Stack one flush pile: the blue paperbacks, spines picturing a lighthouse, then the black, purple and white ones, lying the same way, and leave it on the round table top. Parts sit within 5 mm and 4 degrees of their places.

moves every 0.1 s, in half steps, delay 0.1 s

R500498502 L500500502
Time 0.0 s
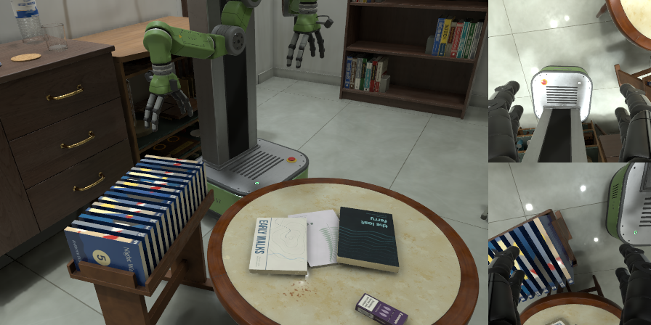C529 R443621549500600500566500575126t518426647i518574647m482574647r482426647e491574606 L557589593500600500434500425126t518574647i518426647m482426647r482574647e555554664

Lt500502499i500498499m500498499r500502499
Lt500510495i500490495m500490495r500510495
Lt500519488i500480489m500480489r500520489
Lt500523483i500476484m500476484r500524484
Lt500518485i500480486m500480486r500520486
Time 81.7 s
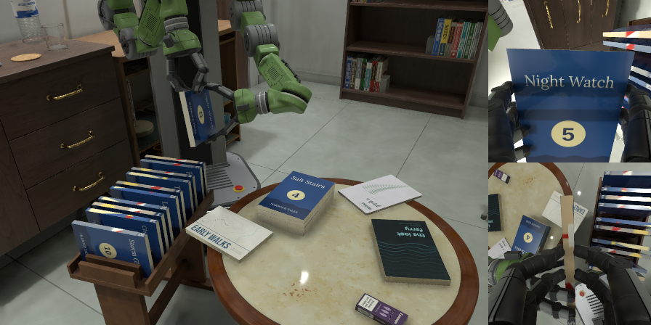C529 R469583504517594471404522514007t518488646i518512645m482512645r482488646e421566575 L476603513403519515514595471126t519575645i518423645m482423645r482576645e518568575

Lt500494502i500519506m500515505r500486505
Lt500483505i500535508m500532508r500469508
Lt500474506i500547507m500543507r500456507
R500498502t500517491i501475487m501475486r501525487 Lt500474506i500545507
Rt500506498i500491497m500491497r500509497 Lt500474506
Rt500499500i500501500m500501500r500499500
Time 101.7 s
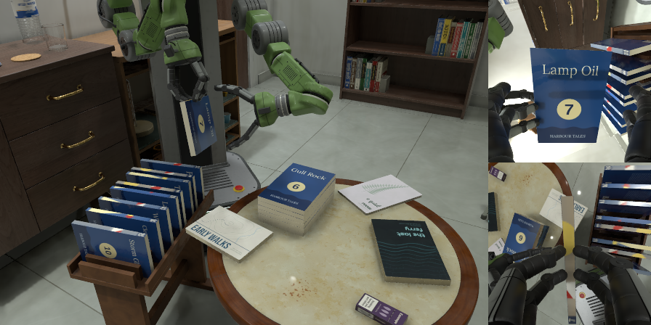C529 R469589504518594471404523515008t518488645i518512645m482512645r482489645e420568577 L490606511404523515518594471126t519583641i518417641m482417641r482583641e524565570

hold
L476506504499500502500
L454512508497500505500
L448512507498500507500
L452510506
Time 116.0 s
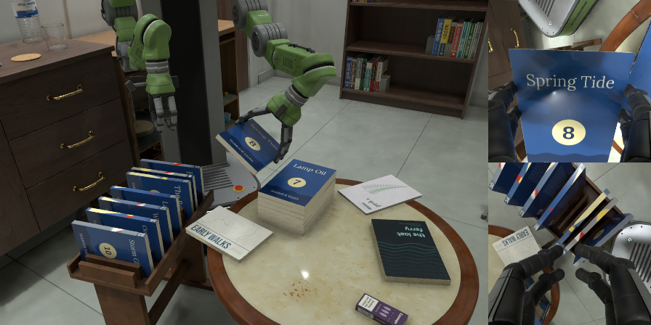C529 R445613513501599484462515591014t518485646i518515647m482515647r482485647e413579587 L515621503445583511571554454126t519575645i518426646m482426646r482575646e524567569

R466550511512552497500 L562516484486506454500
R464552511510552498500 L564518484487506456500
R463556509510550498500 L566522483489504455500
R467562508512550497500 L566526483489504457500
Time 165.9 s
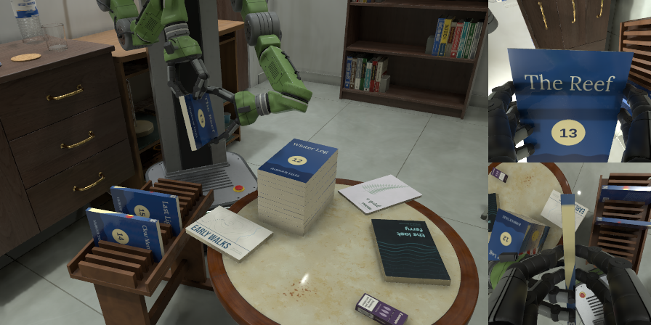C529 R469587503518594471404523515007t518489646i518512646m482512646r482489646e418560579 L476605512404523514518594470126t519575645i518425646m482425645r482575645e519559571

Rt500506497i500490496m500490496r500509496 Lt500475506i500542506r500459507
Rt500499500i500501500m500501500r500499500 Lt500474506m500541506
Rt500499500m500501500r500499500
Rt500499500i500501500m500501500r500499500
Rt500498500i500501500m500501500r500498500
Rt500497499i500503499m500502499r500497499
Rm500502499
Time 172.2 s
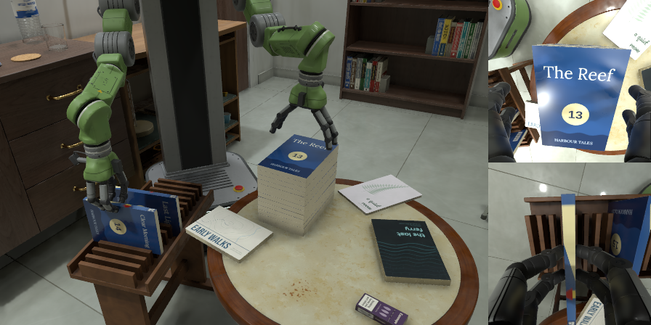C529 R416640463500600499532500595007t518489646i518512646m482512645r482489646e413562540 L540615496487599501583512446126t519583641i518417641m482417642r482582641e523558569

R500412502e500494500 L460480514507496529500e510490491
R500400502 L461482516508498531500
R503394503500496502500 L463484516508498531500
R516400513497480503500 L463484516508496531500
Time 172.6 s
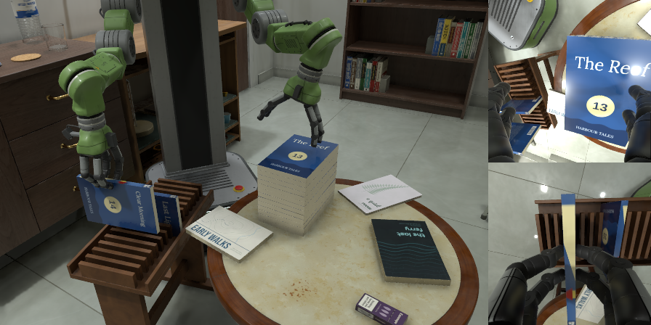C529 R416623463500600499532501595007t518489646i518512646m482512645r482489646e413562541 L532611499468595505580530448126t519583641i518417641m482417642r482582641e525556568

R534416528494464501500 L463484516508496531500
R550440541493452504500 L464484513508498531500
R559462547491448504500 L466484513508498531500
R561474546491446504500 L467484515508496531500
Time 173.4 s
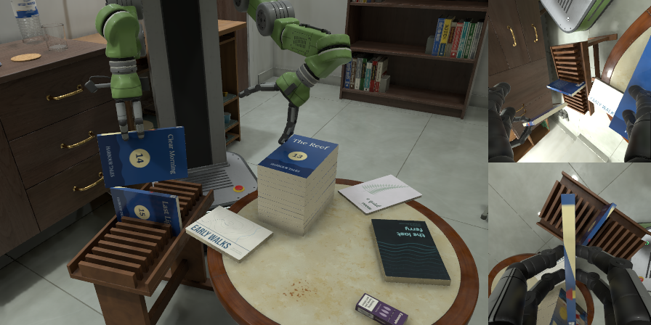C529 R437599479501599484463515592007t518489646i518512646m482512645r482489646e419562562 L514603505427568513558570459126t519583641i518417641m482417642r482582641e529550567

R552476542490446502500 L460490514508496531500
R552476542491446504500 L460492514508496531500
R555476544488446503500 L458494515507498529500
R555476544488448503500 L456494513507498527500
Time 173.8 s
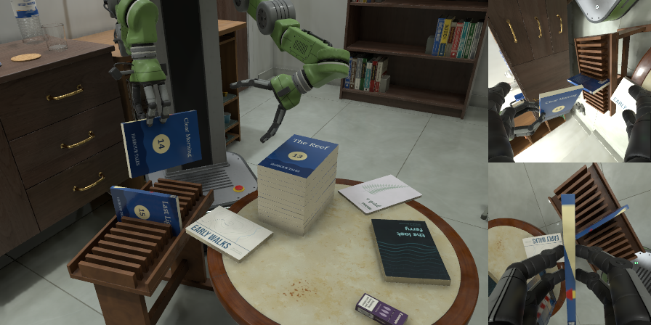C529 R447595487505597477433520571007t518489646i518512646m482512645r482489646e419562569 L506601507415551514543582463126t519583641i518417641m482417642r482582641e529550567

R555474546488448503500 L454496512507496527500
R558472547490448502500 L455500511506496525500
R559472547490452502500 L462502512505498521500
R554476542492460502500 L465504509504498515500
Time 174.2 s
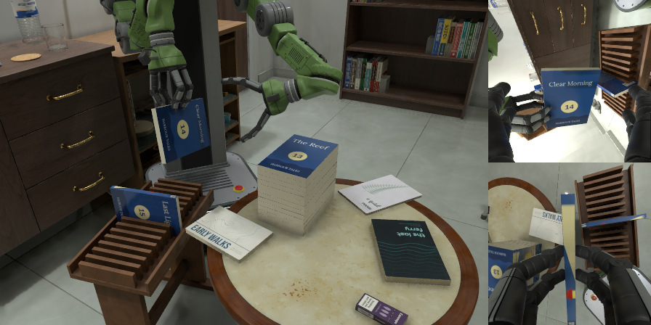C529 R461589498513595472408523533007t518489646i518512646m482512645r482489646e419562577 L495600510406530515525592469126t519583641i518417641m482417642r482582641e527552567

R544480534494470501500 L471504507501498512500
R524488521498484499500 L483502504500500508500
hold
R500498500
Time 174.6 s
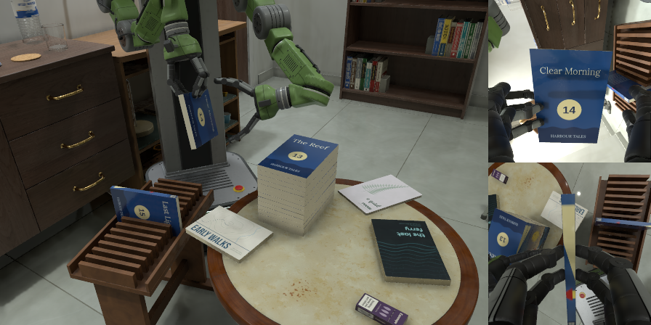C529 R469586504518594471404523514007t518489646i518512646m482512645r482489646e419561579 L490601511404522515517594470126t519583641i518417641m482417642r482582641e526553566

hold
L497500503
L479504507
L459510509
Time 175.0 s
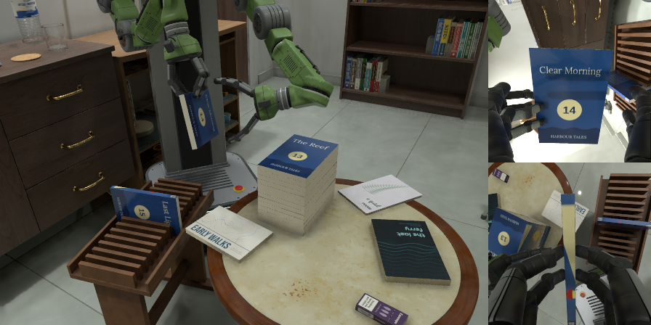C529 R469586503518594471404523514007t518489646i518512646m482512645r482489646e419561578 L489601511404522514517594470126t519583641i518417641m482417642r482582641e526553567

L449512511500498500500
L453512510
L463510508
L472506505498500500500t500498501i500502501m500503501r500499501
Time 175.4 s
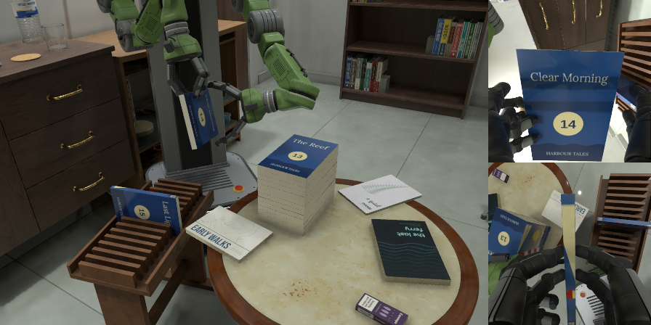C529 R469586503518594471404523514007t518489646i518512646m482512645r482489646e419561578 L480604512404523514518594471126t519583641i518417641m482417642r482582641e520557571

Lt500492505i500507505m500508505r500493505
L497500503t500489505i500511505m500511505r500489505
Lt500490504i500511504m500510504r500488504
Li500504501m500499499r500489502
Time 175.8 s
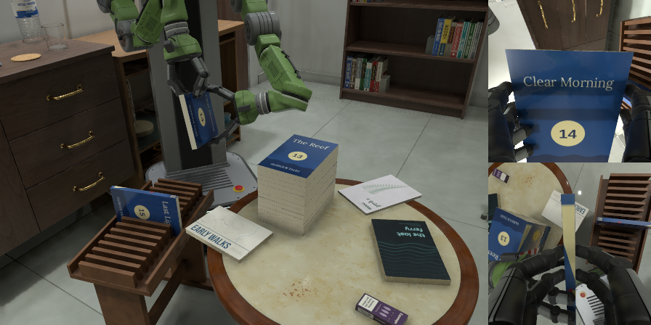C529 R469586503518594471404523514007t518489646i518512646m482512645r482489646e419561578 L476605513404523514518594470126t519576645i518422644m482422644r482577645e519559572

Li500514505m500514505r500487504
R499496502 Lt500486504i500532508m500532508r500472507
Lt500477505i500547508m500548508r500459507
R500498502t500517492i500474486m500475487r500525487 Lt500476505i500544507m500545507
Rt500506498i500490497m500491497r500509497 Li500542507m500543507r500458507
Rt500499500i500501500m500501500r500499500
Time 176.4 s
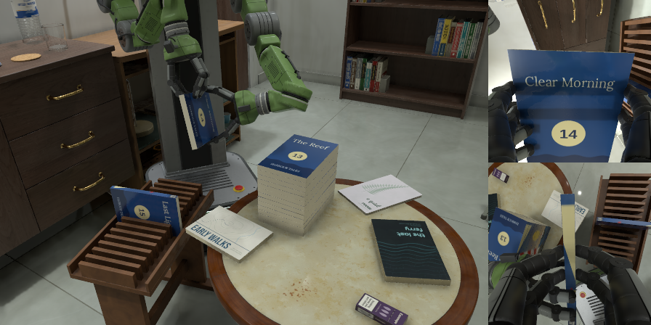C529 R469586503518594471404523514008t518489646i518512646m482513646r482489646e419561579 L476605513404522514517594470126t519574645i518426645m482425645r482574645e519559572

Rt500499500i500501500r500499500
Rt500498499i500501499m500501499r500498499 Lt500475506
R499498502t500498499i500501499m500501499r500498499
Rr500498500
Rt500499500i500501500m500501500
R499494502 Li500540506m500540506
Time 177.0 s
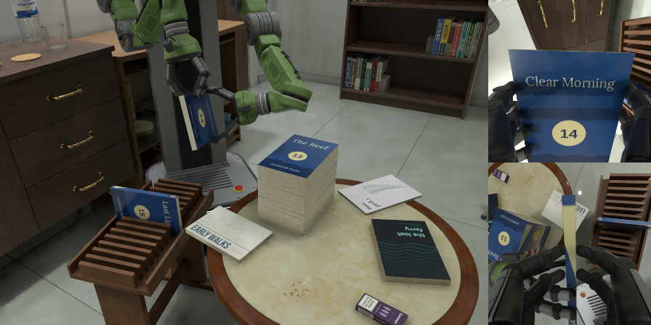C529 R469586504518594471404523514015t518485645i518516646m482516646r482486646e419561579 L476605513403522514518594470126t519575645i518426646m482426646r482575645e519559572

R494474510
R487456516t500500502i500499501m500499501r500499501 L502496501
R474476511502508500500t500501500i500496499m500497499r500504499 L516494498500500498500
R461512500504518499500t500509497i500485494m500486495r500515494e484482519 L531492492499500494500e506496492
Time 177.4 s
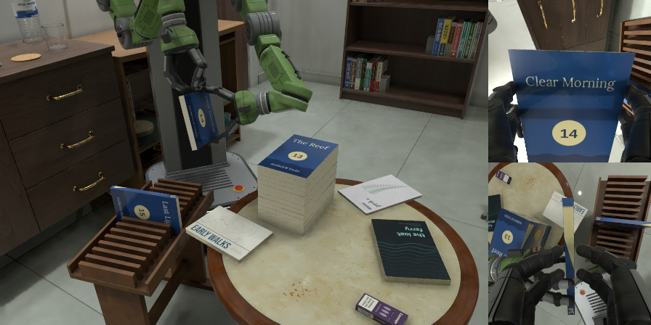C529 R467580505518594471404523515015t518485646i518516647m482517646r482485646e418559579 L477605513404523514518594470126t519575645i518426646m482426646r482575645e519559572

R454542489508532500500t500502499i500497499m500498499r500503499 L548490488496502485500
R450556484510544498500t500497501i500504502m500503502r500495502 L560488485494502475500
R450562484510550498500 L572486482492504467500
R453558485510552498500i500505502 L577484480490506461500
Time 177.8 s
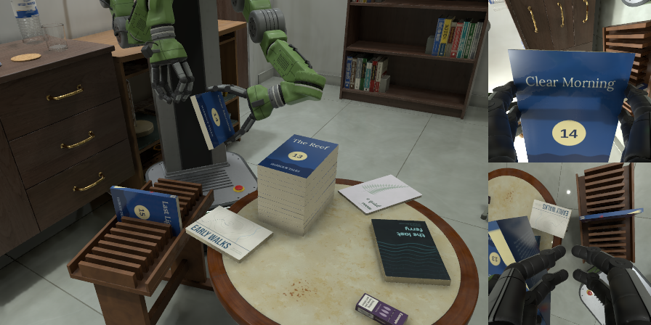C529 R455591502511596474414523546012t518485646i518514646m482514646r482487646e415560582 L491603509409540514533588466126t519575645i518426646m482426646r482575645e523555570

R455554485512552497500 L577482480489506457500
R455554485512552497500 L572484484489506455500
R457552486510552498500 L570484484488506454500
R457552486510552498500 L570484482488506454500t500473506i500539506m500539506r500456507
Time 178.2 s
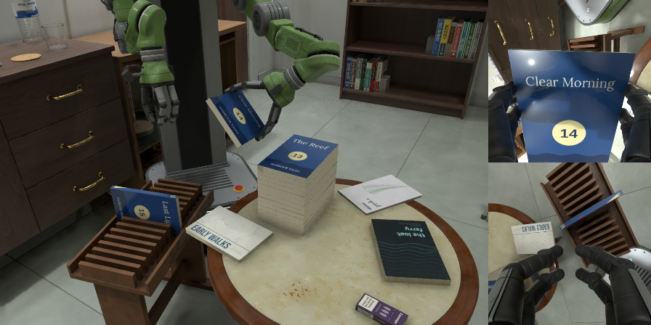C529 R447602499505598479436519575015t518484646i518515647m482516647r482485647e415563581 L506602505425565513556573459126t519575645i518426646m482426646r482575645e525551569

R457550486511552495500 L568484483488506454500
R457550486511552495500 L568486483488506454500
R457552486510552498500 L568488485488506454500
R457554484510552498500 L570492484489504455500
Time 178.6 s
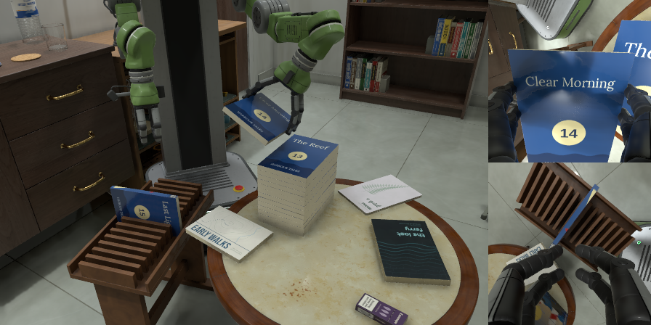C529 R436616495500599487476512596015t518484646i518515647m482516647r482485647e415567576 L524599501456589509576542451126t519575645i518426646m482426646r482575645e525549568

R455556485512552497500 L570500482489504455500
R453558485512552497500 L570514482489506455500
R455566485510550498500 L560536485489506457500
R462570487508546498500 L546552488491504463500
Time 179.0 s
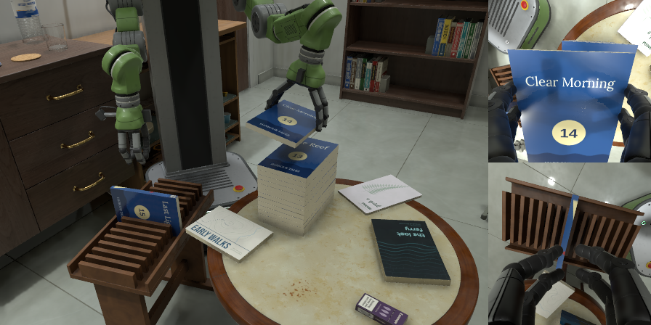C529 R427627492499600496511504599015t518484646i518515647m482516647r482484647e415569572 L539602497483599504583516447126t519575645i518426646m482426646r482575645e524552567

R473566492506532499500 L528558495493504473500
R486556495502518500500 L512550499494502485500
R494532500500508500500 L504530501
L500508502498502499500
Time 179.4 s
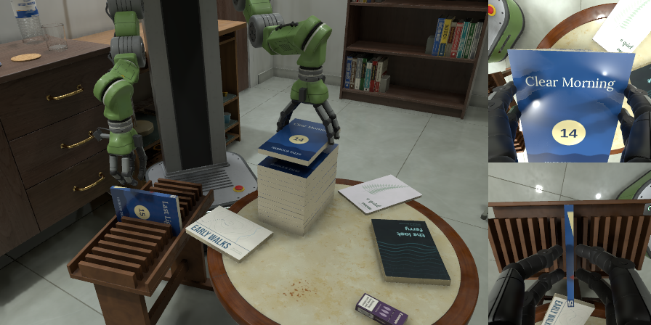C529 R423641490500600501532499595015t518484646i518515647m482516647r482484647e414572567 L545614496500600500584500445126t519575645i518426646m482426646r482575646e522560569

L499498502
R500498502
hold
Lt500472506i500538507
R502510500 L498504500
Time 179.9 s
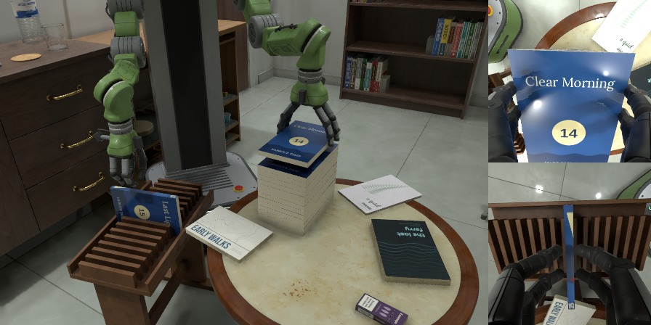C529 R422641490500600500532500595015t518484646i518515647m482516647r482484647e414572567 L545614496500600500583500445126t519575645i518426646m482426646r482575646e522560569

R504528499 L498518500498500500500
R506538500 L499526502
R506536500 L499524502499500502500
R506526500 L499516502
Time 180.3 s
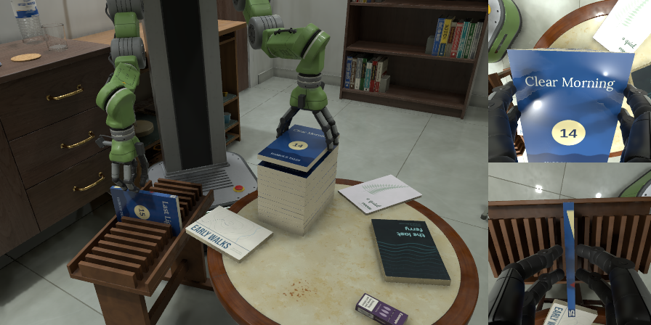C529 R423647490500600501532499595015t518484646i518515647m482516647r482484647e415573566 L545618495500600500583500445126t519575645i518426646m482426646r482574646e521561569

R504518501 L499510502
R502510501t500504500i500495500m500495500r500505500 L499506502t500486504i500519505m500519505r500478506
Lt500501500i500500501m500500501r500500501
Rt500504500i500495500m500495500r500506500 Li500499500m500499500r500501500
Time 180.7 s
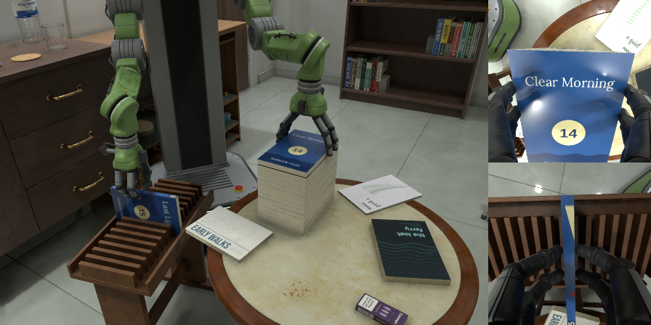C529 R424652490500600500532500595014t518485646i518515647m482515647r482485647e415573565 L544621495499600499583500445126t519575645i518425646m482425646r482574646e522562570

Rt500504498i500493497m500493497r500507497 Lt500501500i500499500m500499500r500501500
Rt500513494i500480490m500480490r500521490 Lt500501500i500499500m500499500r500501500
Rt500521488i500468481m500468481r500532481 Lt500502499i500498499m500498499r500502499
Rt500523487i500466479m500466479r500534478 L500500502t500507496i500493496m500493496r500507496
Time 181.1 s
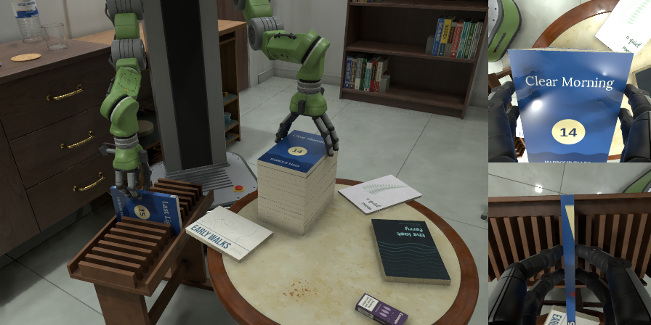C529 R424652490500600500532500595009t518487646i518512647m482512647r482487647e415573565 L544621495499600499583500445126t519577645i518422645m482422645r482577645e522562570

R500498500i500467480m500467480r500534479 Li500494496m500494496r500506496
Rt500522488r500533480 Lt500504497i500496497m500496497r500504497
Lt500501499
hold
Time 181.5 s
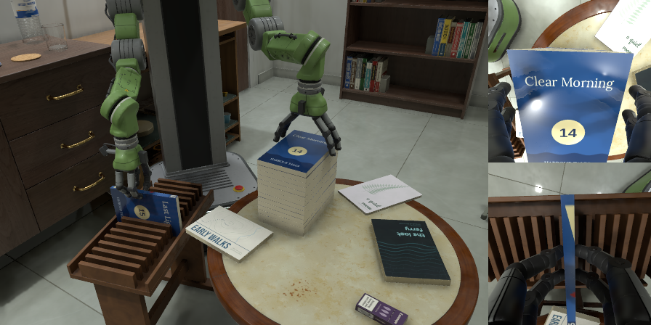C529 R424652490500600500532500595007t518488645i518512646m482512646r482488646e415573565 L544621495499600499583500445126t519583641i518417641m482417641r482583641e522562570

hold
R499494502 L499490502
R499486502 L499476502
R500474500 L499464502501498504500
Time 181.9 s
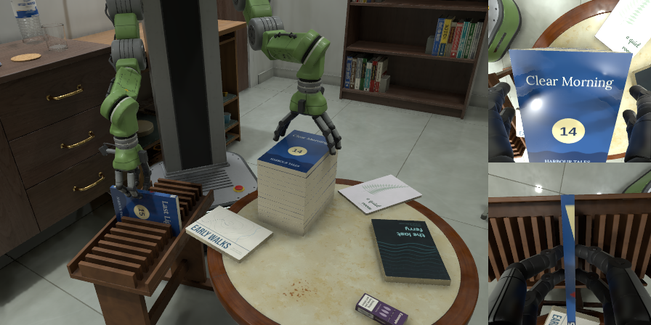C529 R424651490500600500532500595007t518488645i518512646m482512646r482488646e415573565 L544619495499600499583500445126t519584641i518417641m482417641r482583641e522562570

R502460500 L499456502503498512500
R500446502 L495452503505498519500
R500436502 L487450505506498525500
R502424500 L480454509507496527500
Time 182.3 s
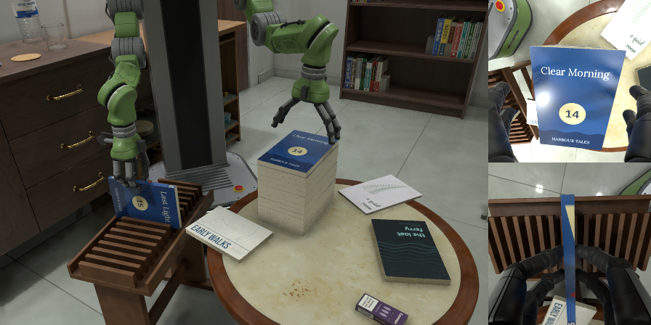C529 R424642490500600500532500595007t518488645i518512646m482512646r482488646e415572566 L543611496489599501584510446126t519584641i518417641m482417641r482583641e524558568

R505414497 L470462512507496529500
R525410492500500500500 L464470513508498531500
R553410482 L460478514508498531500
R571416480500494500500 L461486516508498531500
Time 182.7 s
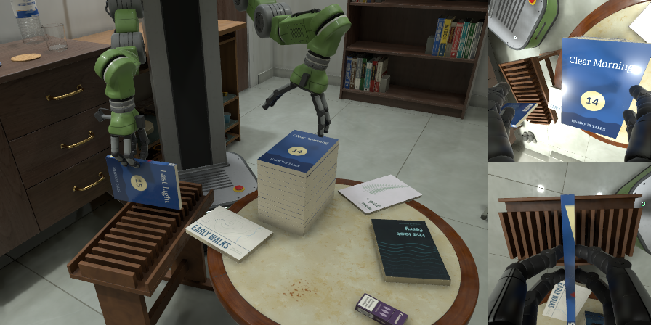C529 R430622488500600499532501595007t518488645i518512646m482512646r482488646e416567564 L534602498465593506580533449126t519584641i518417641m482417641r482583641e527551566

R575422479498486500500 L461492516508496531500
R569432488494472501500 L460492514508496531500
R555446505492456502500 L458492515508498531500
R539458517488448503500 L459494517508498531500
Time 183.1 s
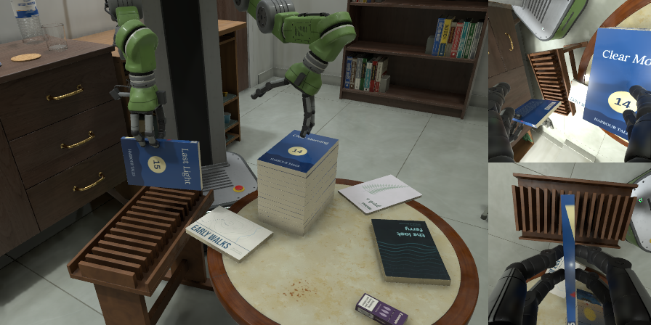C529 R444608485499600496516504599007t518488645i518512646m482512646r482488646e421563559 L526601501447584510572551453126t519584641i518417641m482417641r482583641e528549566

R533466523488444503500 L459494517507496529500
R529470526488444503500 L458494515507496529500
R529470526488444503500 L460494514508496531500
R529472526488444503500 L458496515508496531500
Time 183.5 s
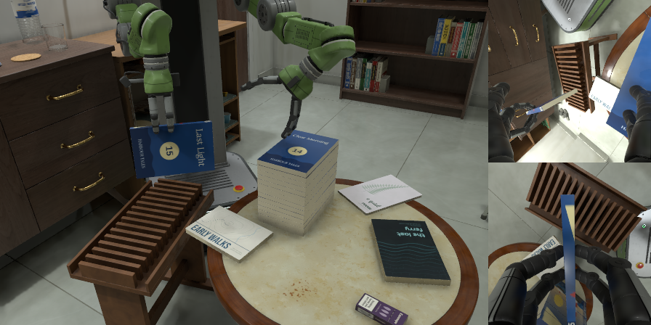C529 R451601489500599486474513596007t518488645i518512646m482512646r482488646e422561565 L516600504429569513560569458126t519584641i518417641m482417641r482583641e529547566

R527474524488446503500 L458498515506498530500
R527472524488446503500 L455498516506498530500
R527472524488444503500 L454498514507496529500
R527472524486444503500 L452502514507496529500e496516499
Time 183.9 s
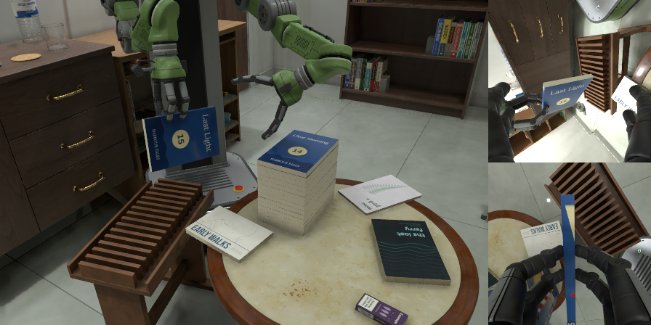C529 R457595494504597478437520575007t518488645i518512646m482512646r482488646e421561572 L506599507415551514543582463126t519584641i518417641m482417641r482583641e529547566

R529470526486444503500 L452502514507498529500e492518500
R529468526489446505500e497500511 L454504514506498525500e492516500
R530468527491446504500 L455504511505498521500e490518502
R529470526490452502500e492482518 L461506510504498517500e489526505
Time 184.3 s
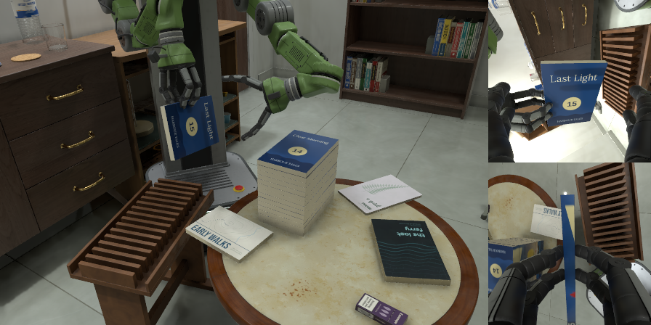C529 R464589499511595472411522540007t518488645i518512646m482512646r482488646e419561576 L496599509407532515526591468126t519584641i518417641m482417641r482583641e528550567

R526472522490460502500e494478516 L467506508504498515500
R519480518494474501500e498490509 L477504506502498510500
R509490510498488499500e500498502 L488502503
Re500500500
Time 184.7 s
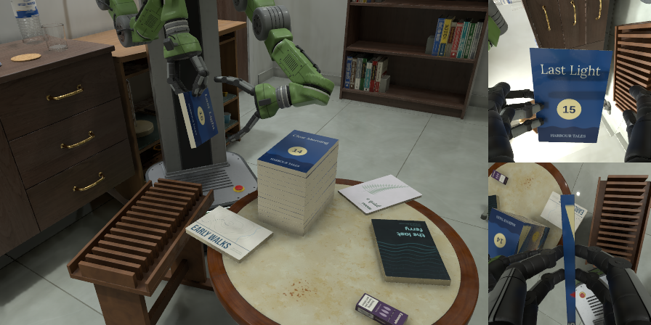C529 R469584504517594471403522514007t518488645i518512646m482512646r482488646e418558580 L490600510404523515518594471126t519584641i518417641m482417641r482583641e525554567

hold
R498498500
hold
L497500503
L479504507498498500500
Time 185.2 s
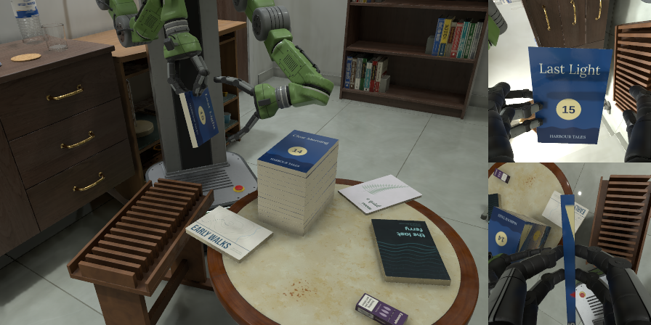C529 R469585504518594471404523514007t518488645i518512646m482512646r482488646e418558580 L490600510404523514518594471126t519584641i518417641m482417641r482583641e525554568

L459508510
L451510510
L455510509
L463508508500498500500
